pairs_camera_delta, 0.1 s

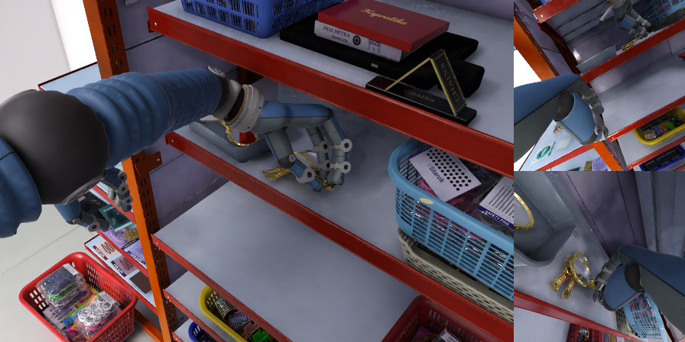R 135 12 975, 46 84 28, 78 -53 34, 4, tips 26 59 197, 37 90 200, 7 88 199, -22 84 194. L -345 99 1095, 34 58 74, -64 72 -27, 40, tips 26 -42 198, 37 -107 200, 7 -107 199, -22 -108 193. Camera 974, 0 -77 -63

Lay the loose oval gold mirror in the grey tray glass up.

R: position x=-2 y=-8 z=-11 rotation rx=+1.4 ry=-0.4 rz=-0.3 grip=-4 thumb thumb_x=+3 thumb_y=+17 thumb_z=-5 index index_x=-1 index_y=-13 index_z=-5 middle middle_x=+1 middle_y=-7 middle_z=-3 ring ring_x=+0 ring_y=+0 ring_z=+0 | L: position x=+0 y=+0 z=+0 grip=-1 thumb thumb_x=+0 thumb_y=+1 thumb_z=+0 index index_x=+0 index_y=+0 index_z=+1
